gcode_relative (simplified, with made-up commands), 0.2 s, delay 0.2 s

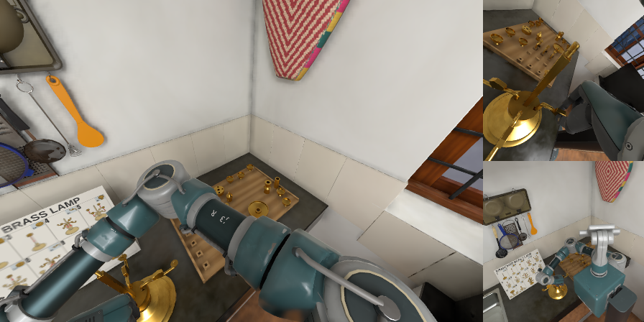R 338 100 181, 0 -5 -100, -4 -100 5, 0, tips 15 34 124, 16 54 126, 7 45 63, -10 43 56, -22 42 51. Base. Head -40 38. Camera 120 -56 700, 60 -51 -62, -64 -77 0

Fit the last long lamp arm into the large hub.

G91 G1 X0.1 Y-1.4 Z-8.1 A0.6 B0.8 C0.0 S0.0
